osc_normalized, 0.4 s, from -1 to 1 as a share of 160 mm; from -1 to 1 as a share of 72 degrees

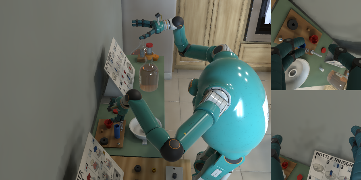R 522 -136 491, 83 55 -7, 55 -82 16, 126, tips 0 -75 146, 12 74 147, -12 74 147. L 515 291 231, 58 -30 -76, 54 -55 63, 45, tips 0 33 146, 12 -29 147, -12 -29 147. Base. Camera -11 1469 1269, 27 -77 -57, -95 -32 -1

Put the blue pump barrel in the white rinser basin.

[0.000, 0.000, 0.000, 0.000, 0.000, 0.000, -1.00, 0.000, 0.000, 0.000, 0.000, 0.000, 0.000, 0.000, 0.000, 0.000, 0.036, -0.204, -0.276, -0.090, 0.349, 0.324, 0.30, 0.000, -0.006, 0.005, 0.000, -0.038, 0.006, 0.000, -0.038, 0.006, 0.000, 0.000, 0.000]
